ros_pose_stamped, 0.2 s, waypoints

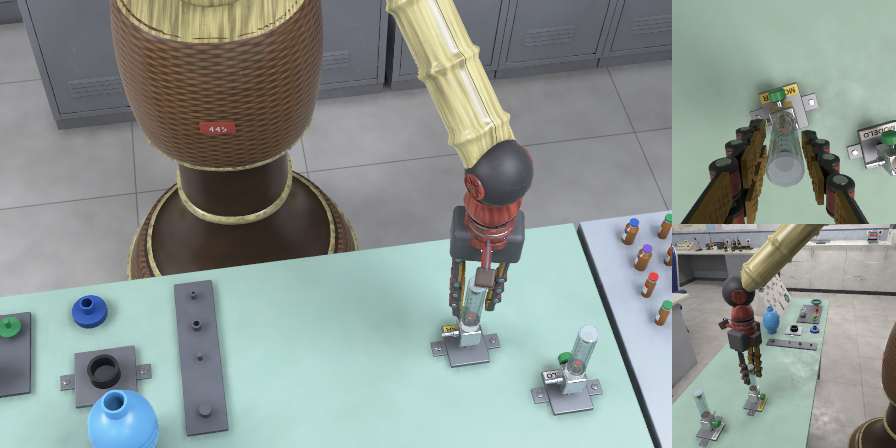R 625 389 918, 1 0 -100, 12 99 0, 33. Camera 1432 159 2202, -59 2 -81, 3 100 0
pose: {position: {x: 0.6251, y: 0.3888, z: 0.9182}, orientation: {x: 0.062, y: 0.998, z: 0.002, w: 0.004}}
gripper: {position: 0.0331}

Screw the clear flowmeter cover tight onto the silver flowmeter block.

pose: {position: {x: 0.6251, y: 0.3888, z: 0.9177}, orientation: {x: 0.068, y: 0.998, z: 0.001, w: 0.004}}
gripper: {position: 0.0161}
